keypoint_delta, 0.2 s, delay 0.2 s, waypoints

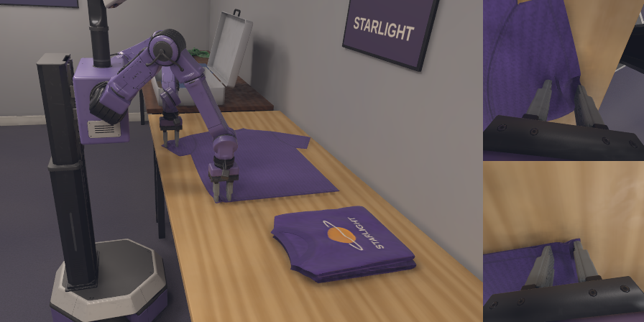R -25 679 1157, 0 100 0, -96 0 -28, 34. L -275 679 1602, 0 100 0, -96 0 -28, 38. Base. Camera 1494, 3 42 91, 100 -6 0

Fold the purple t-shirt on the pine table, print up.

R504504500494500498506500502 L505502501505500503493500500 B500500500
